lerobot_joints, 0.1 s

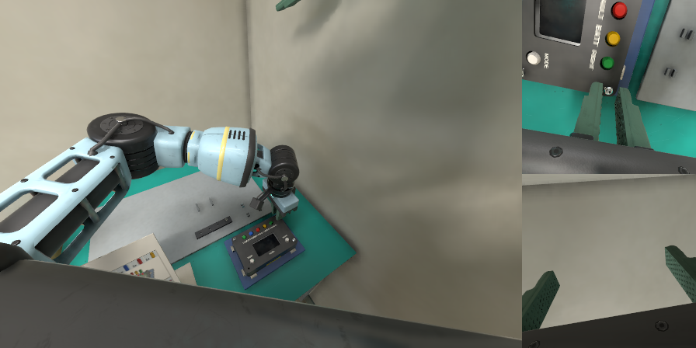R joints 161 2 -137 66 -27 19 -95, 632 53 1461, 76 56 -33, -17 -33 -93, 110. L joints 103 12 -105 93 -91 75 -151, 432 0 934, 0 -1 -100, 80 61 -1, 15. Torso joints 491. Base. Camera 128 11 1417, 69 10 -71, 14 -99 0
{"right_j1.pos": 161.3, "right_j2.pos": 1.8, "right_j3.pos": -136.8, "right_j4.pos": 66.2, "right_j5.pos": -26.7, "right_j6.pos": 19.3, "right_j7.pos": -95.4, "right_grip.pos": 100, "left_j1.pos": 102.9, "left_j2.pos": 11.7, "left_j3.pos": -104.6, "left_j4.pos": 92.6, "left_j5.pos": -91.4, "left_j6.pos": 75.0, "left_j7.pos": -151.4, "left_grip.pos": 14, "t1.pos": 491.4, "forward.pos": 0.0, "left.pos": 0.0, "turn_left.pos": 0.0}

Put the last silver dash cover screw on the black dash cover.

{"right_j1.pos": 161.3, "right_j2.pos": 1.8, "right_j3.pos": -136.8, "right_j4.pos": 66.1, "right_j5.pos": -26.6, "right_j6.pos": 19.4, "right_j7.pos": -95.3, "right_grip.pos": 100, "left_j1.pos": 104.7, "left_j2.pos": 15.1, "left_j3.pos": -103.7, "left_j4.pos": 96.2, "left_j5.pos": -90.3, "left_j6.pos": 76.1, "left_j7.pos": -149.6, "left_grip.pos": 14, "t1.pos": 491.5, "forward.pos": 0.0, "left.pos": -0.2, "turn_left.pos": 0.0}
